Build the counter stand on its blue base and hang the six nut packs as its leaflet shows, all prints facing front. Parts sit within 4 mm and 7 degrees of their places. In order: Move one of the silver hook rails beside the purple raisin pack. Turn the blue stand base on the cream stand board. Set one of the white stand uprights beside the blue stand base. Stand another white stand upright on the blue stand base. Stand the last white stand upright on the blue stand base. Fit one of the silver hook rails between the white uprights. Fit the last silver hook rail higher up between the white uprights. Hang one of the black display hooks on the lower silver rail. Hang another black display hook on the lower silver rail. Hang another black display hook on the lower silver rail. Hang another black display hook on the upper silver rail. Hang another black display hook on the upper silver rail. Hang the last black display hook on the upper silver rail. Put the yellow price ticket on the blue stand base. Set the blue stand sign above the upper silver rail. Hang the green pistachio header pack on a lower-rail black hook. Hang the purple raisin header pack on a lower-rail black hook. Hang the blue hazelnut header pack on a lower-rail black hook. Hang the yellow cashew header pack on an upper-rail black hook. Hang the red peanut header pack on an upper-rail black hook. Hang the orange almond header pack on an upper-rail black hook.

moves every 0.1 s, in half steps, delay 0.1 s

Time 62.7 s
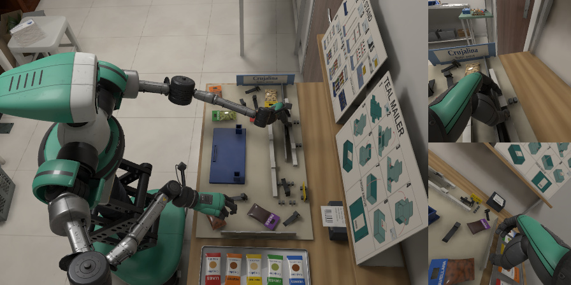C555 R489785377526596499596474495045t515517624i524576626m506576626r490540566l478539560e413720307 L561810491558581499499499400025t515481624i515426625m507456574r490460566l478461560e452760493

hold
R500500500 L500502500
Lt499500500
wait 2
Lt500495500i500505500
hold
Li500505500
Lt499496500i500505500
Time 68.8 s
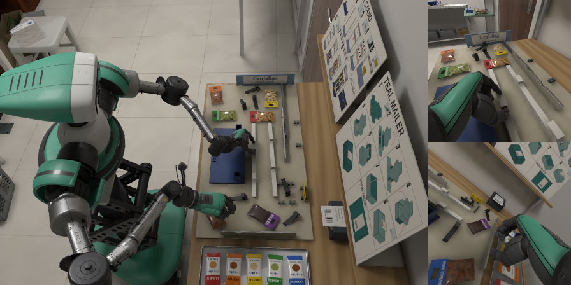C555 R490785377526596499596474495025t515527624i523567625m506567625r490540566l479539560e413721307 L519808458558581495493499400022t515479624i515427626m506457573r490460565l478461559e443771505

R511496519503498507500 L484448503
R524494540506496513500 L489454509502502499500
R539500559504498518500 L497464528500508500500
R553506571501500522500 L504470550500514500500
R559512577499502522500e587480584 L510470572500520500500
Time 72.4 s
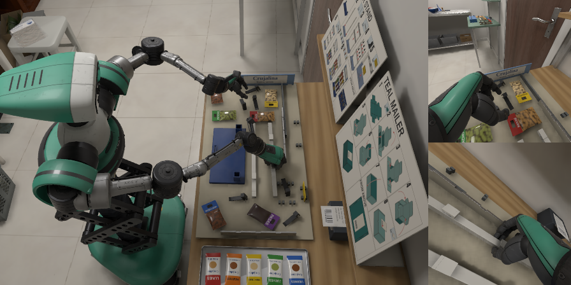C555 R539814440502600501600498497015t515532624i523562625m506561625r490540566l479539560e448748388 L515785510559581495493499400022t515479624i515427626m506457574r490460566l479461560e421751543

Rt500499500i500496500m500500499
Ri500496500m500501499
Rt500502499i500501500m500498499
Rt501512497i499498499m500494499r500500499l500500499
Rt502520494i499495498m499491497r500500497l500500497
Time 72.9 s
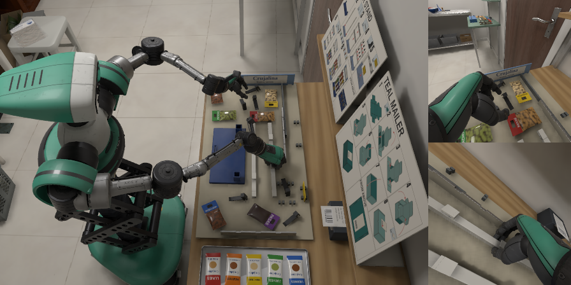C555 R539814440502600501600498497012t515533624i523560625m507560625r490540566l479539559e448748388 L515785510559581495493499400022t515479624i515427626m506457574r490460566l479461560e421751543

Rt502523492i499491497m499489496l501500497
Ri499490497m499488495r500500497
R500482500r500500497l501501498
R500454500l501500498
R499430498r500500497l500500498
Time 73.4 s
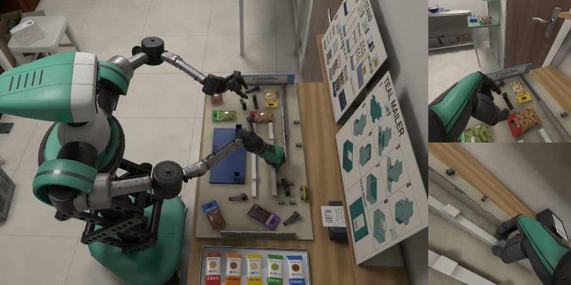C555 R539810440502600500600498497011t515534624i524559625m506559625r490540561l479540556e449746386 L516785510559581495493499400022t515479624i515427626m506457574r490460566l479461560e421751543

R497422497501502497500r500500497l500500498
R491430495508506492500
R485442491516512487500r500501497l500501498
R479452487521518482500e507480425
R477458488524520479500
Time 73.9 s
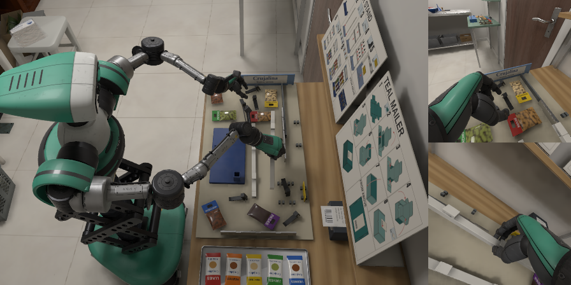C555 R537793438512599510599489488011t515534624i524559625m506559625r490541557l479541552e452739371 L515785510559581495493499400022t515479624i515427626m506457574r490460566l479461560e421751543

R476460489525518478500r499501499l500501499
R476462489525518478500
R476464489525520478500
R476466489525520478500r500502499l500501499
R474466490524520479500
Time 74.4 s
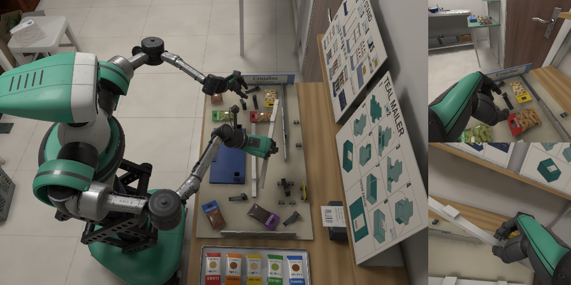C555 R531782436536589528590474466011t515534624i524559625m506559625r490542556l478542551e450740356 L515784510559581495493499400022t515479624i515427626m506457574r490460566l479461560e421751543

R474468490523520477500
R474470490523520477500
R472472490523520477500e493510483
R472472490523520477500e495510489
R473472492523520477500e496514495
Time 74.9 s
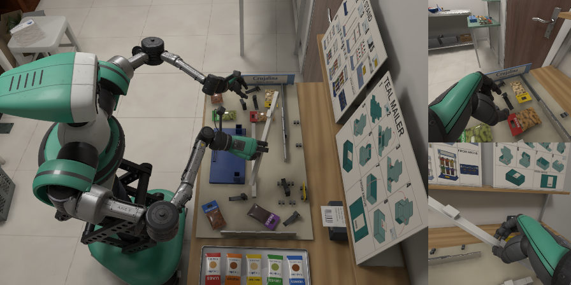C555 R524773433560571536575466443011t515534624i524559625m506559625r490543556l478542551e448743350 L515784510559581495493499400022t515479624i515427626m506457574r490460566l479461560e421751543

R471476493523520477500e496518502
R470476491522522475500
R468480492520522476500
R471482493521522478500
R471484493522524480500
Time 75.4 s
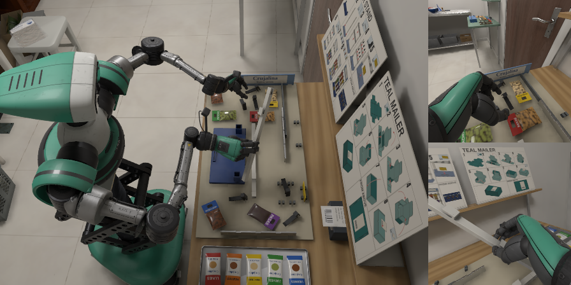C555 R516766431582546533551466421011t515534624i524559625m506559625r490543556l478542551e447748352 L515785510559581495493499400022t515479624i515427626m506457574r490460566l479461560e421751543

R471486493522524480500e493548525
R471488493522524480500e486566528
R473492492522526480500e481568532
R474492491522526480500t502520493i498491496m499488494e479562537
R474494491522526480500e476560539
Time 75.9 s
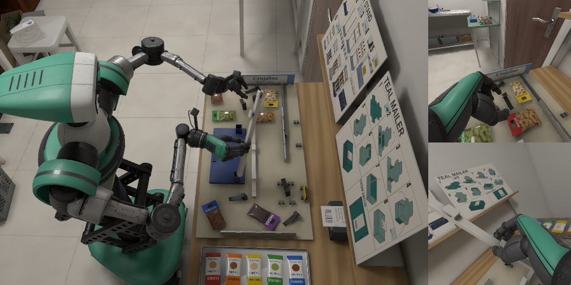C555 R510762428594526521528475407011t515534624i524559625m506559625r490543556l478542551e444764360 L515784510559581495493499400022t515479624i515427626m506457574r490460566l479461560e421751543

R474496490522526482500e474558540
R474496491522526482500e469556544
R474500491522526482500e460560548
R474506491522526482500e451562552
R477518493519522483500e451556548
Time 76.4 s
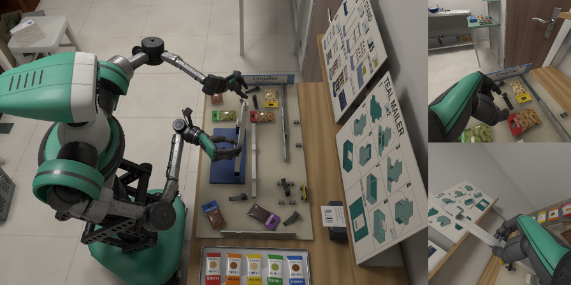C555 R502762425600505499499496400011t515533624i523559625m506559625r490543556l478542551e434780373 L515785510559581495493499400022t515479624i515427626m506457574r490460566l479461560e421751543

R482530495514516487500e461538535
R490528498508510492500e478520518
hold
R497502499501502497500
hold
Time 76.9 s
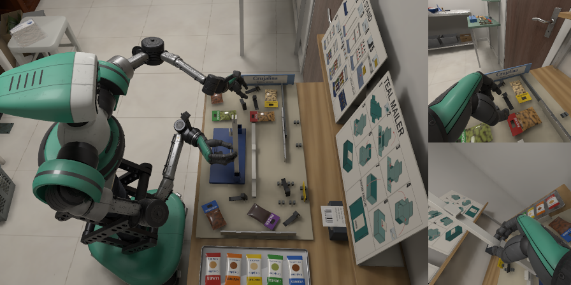C555 R500767424600500492492501400011t515533624i523559625m506559625r490543556l478542551e428786377 L515785510559581495493499400022t515479624i515427626m506457574r490460566l479461560e421751543

R500498500
R501500502496498502500
R501502502491496500500e494506496
R501504502490498498500
hold
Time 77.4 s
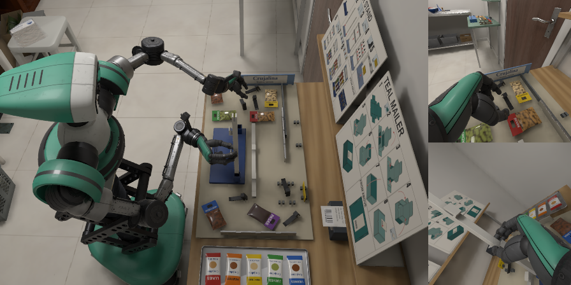C555 R501767424600499493493496400011t515533624i523559625m506559625r490543556l478542551e427786377 L515785510559581495493499400022t515479624i515427626m506457574r490460566l479461560e421751543

R498500501498500501500
Rt501520493
hold
R499502498
R499508498500498500500e488510498
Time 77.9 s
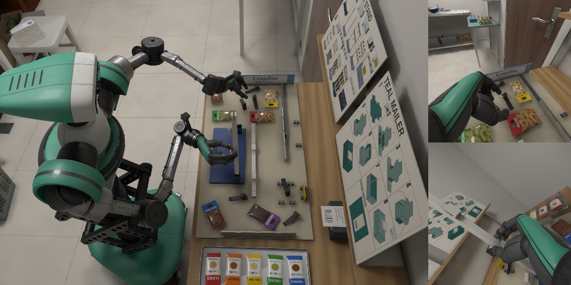C555 R501768424600500494494495400011t515533624i523559625m506559625r490543556l478542551e427786377 L515785510559581495493499400022t515479624i515427626m506457574r490460566l479461560e421751543

R499512498e483514501
R499514498e482514504
R500514500e486510504
R500514500
R500510500
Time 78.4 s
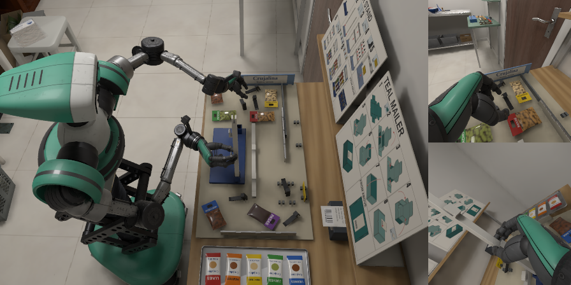C555 R501772424600500494494495400011t515533624i523559625m506559625r490543556l478542551e423789377 L515785510559581495493499400022t515479624i515427626m506457574r490460566l479461560e421751543

hold
R498500501
hold
hold
R500512500498500501500
R500528500t500520493i499492497m500488493
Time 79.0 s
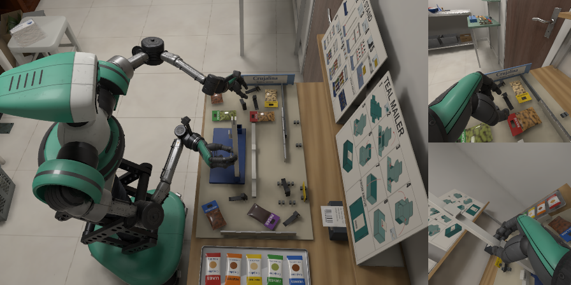C555 R501773424600500494494495400011t515533624i523559625m506559625r490543556l478542551e423790378 L515785510559581495493499400022t515479624i515427626m506457574r490460566l479461560e421751543

R499534498
R497530499
R498518501501500502500
hold
hold
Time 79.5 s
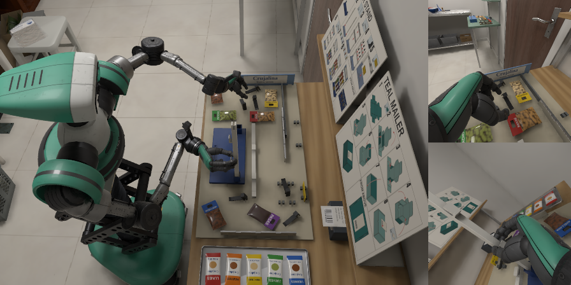C555 R500779424600500494494495400011t516533624i524559624m507558624r490543556l478542551e421791378 L515784510559581495493499400022t515479624i515427626m506457574r490460566l479461560e421751543

hold
Rt499511497i499496499m499494498 L505480515497500503500
R498500501t499500500i500499500m500499500 L510460533494500507500
R498498501t500499500i500501500m500501500 L511446550498502505500
R498498501t500499500i500502500m500502500 L508440558503504503500
R498498501t500499500i500503500 L501438558506504498500
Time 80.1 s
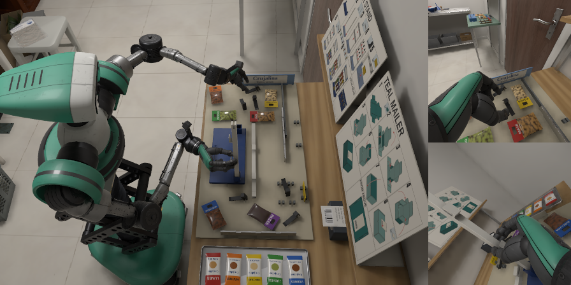C555 R500779424600501494494495400015t516531625i524561625m508560625r490543556l478542551e421791378 L517774520555583494491498400022t515479624i515427626m506457574r490460566l479461560e418746545

R492498501t500498500i500503500m500503500 L497438554504500494500
R467498504t500493499i500507500m500508499r500498503l501498502 L495448544500496496500
R443500503t499494499m499508500r500499503l500499502e464524498 L496460532498496496500
R441500500499498503500r500498506l500499504e451532497 L496478517
R455500496495496504500r500499503l500499503e452528495 L498492505
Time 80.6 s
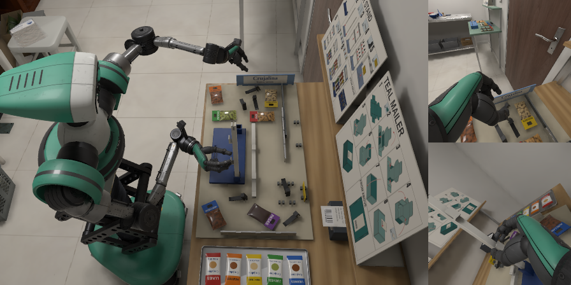C555 R492779425600501495495495400028t515525624i524568625m507568625r490542558l478541553e414796377 L517762530558581495493499400022t515479624i515427626m506457574r490460566l479461560e413741549

R468500488491490510500l501498505e454524481
R478500479486484519500r500500502l501499504e453522466
R480500474484482522500l501499504e446522462
R482500473483480525500r500500502l500500502e454516459
R484500474483480525500r500500502l500500501
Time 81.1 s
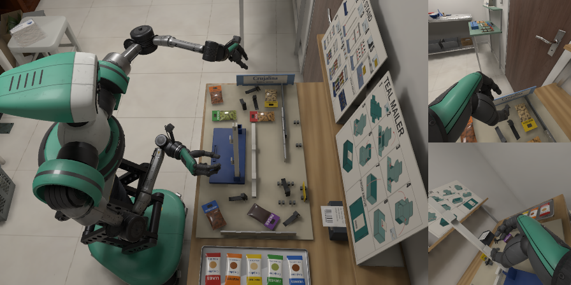C555 R484780421598517507510484402030t515524624i524569625m506569625r490541563l479539559e401801368 L517762530559581495493499400022t515479624i515427626m506457574r490460566l479461560e413741549

R487500475483478525500r500500502
R488500477481478526500
R487500484480480524500r500499501
R488500497482480523500r500499501 L500498500
R490500507480478524500
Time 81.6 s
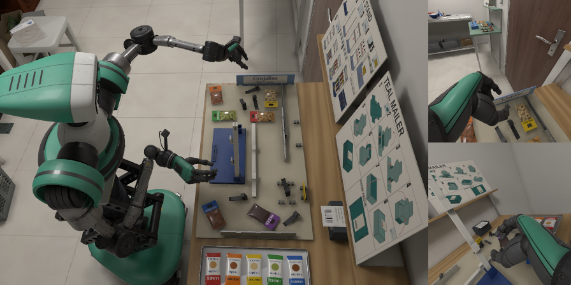C555 R479781416587545522537471411030t515524624i524569625m506569625r490540566l478539559e398801357 L516762530559581495493499400022t515479624i515427626m506457574r490460566l479461560e413741549

R493500518479478522500
R495500533478478520500e523496507
R495500554476478519500e532496528
R496498571475478517500e535496546
R502500591476476515500e539492564
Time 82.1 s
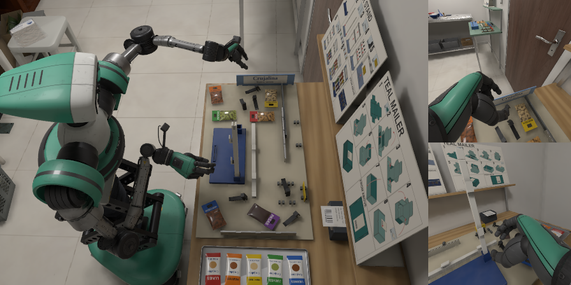C555 R477782428571565526560463429030t515524624i524569625m506569625r490540566l478539559e404800362 L517762530559581495493499400022t515479624i515427626m506457574r490460566l479461560e413741549

R508502599476476515500e540488572
R519504590477476517500e539482566
R531506572478476518500e540478552
R542508552478478520500e555468531
R551512537479478522500e570456511
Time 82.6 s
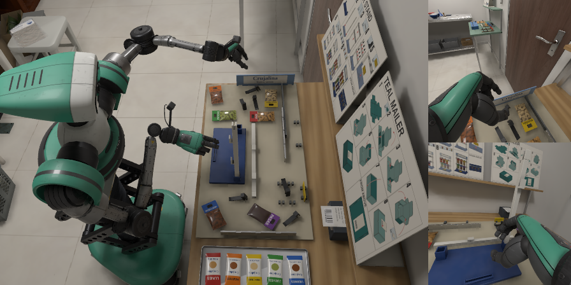C555 R482784449556580523577460451030t515524624i524569625m506569625r490540566l478539559e416794377 L517762531559581495493499400022t515479624i515427626m506457574r490460566l479461560e413741549

R558514523481478526500e575448496
R564516511481480528500e572444490
R570516500483480527500e562444488
R575518491483480527500e554444489
R577520486483482527500e552438490
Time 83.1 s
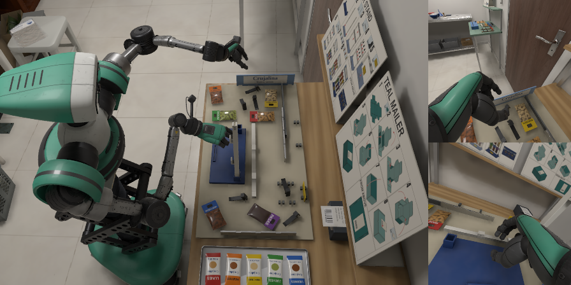C555 R498789453531594515593474474030t515524624i524569625m506569625r490540566l478539559e434780376 L517762530559581495493499400022t515479624i515427626m506457574r490460566l479461560e413741549

R577524486481482528500e551430493
R577532486481482528500e546426502
R575538487483482527500e540428511
R559544490489486520500e528442514
R539544490493492514500e516460511
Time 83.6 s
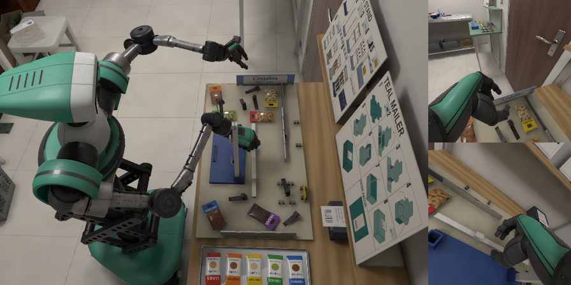C555 R518800449503600500600497494030t515524624i524569625m506569625r490540566l478539559e445761378 L517762531558581495493499400022t515479624i515427626m506457574r490460566l479461560e413741549

R519528494e507480506
hold
R501500497
hold
hold
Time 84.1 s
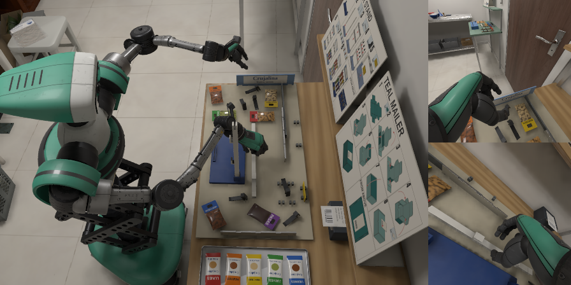C555 R520803448500600499600500496030t515524624i524569625m506569625r490540566l478539559e446759379 L517762530559581495493499400022t515479624i515427626m506457574r490460566l479461560e413741549

hold
hold
R500500500
hold
R500500500
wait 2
R499524498502500499500e502498495
R500546496503502501500e504494489
R502550495e504494494
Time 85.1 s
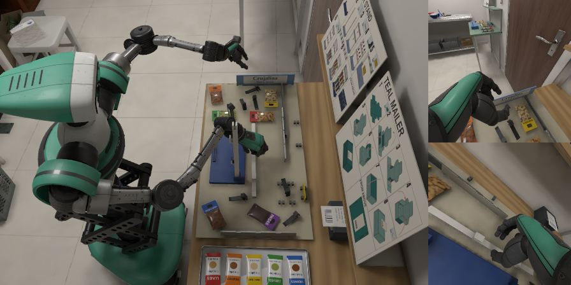C555 R520807448500600500600500495030t515524624i524569625m506569625r490540566l478539559e447758378 L517762531559581495493499400022t515479624i515427626m506457574r490460566l479461560e413741549

R502542499e500496500
R500522500e500496500
hold
hold
hold
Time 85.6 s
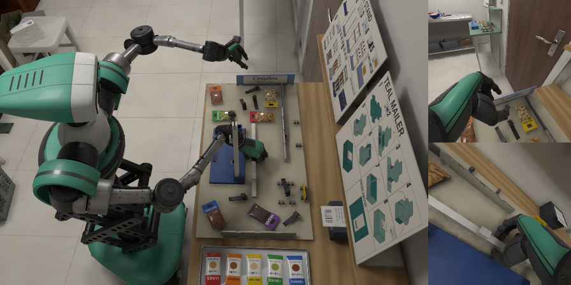C555 R520814448499600500600501495030t515524624i524569625m506569625r490540566l478539559e447757378 L517762531559581495493499400022t515479624i515427626m506457574r490460566l479461560e413741549

Rt500502500i500499500m500498500
R500500500t500504500i500497500m500496500
Rm500496500
Rt500503500i500497500m500496500
Rt500503500i500497500m500496500
Ri500497500m500496500
